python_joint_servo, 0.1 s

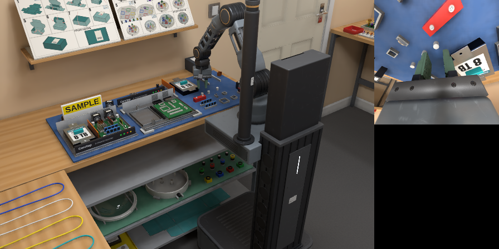R joints 0 28 114 0 38 -150, 477 -3 931, 0 0 -100, 50 86 0, 28. Torso joints 536. Base. Camera -1029 1065 1810, 72 -46 -52, -55 -83 -2
arm.servo_j([0.008, 0.487, 1.983, 0.001, 0.667, -2.622])
arm.gripper.move(0.028)
torso.move(0.536)
base.move(0.000, 0.000, 0.000)

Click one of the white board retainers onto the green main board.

arm.servo_j([0.004, 0.496, 1.990, 0.001, 0.652, -2.609])
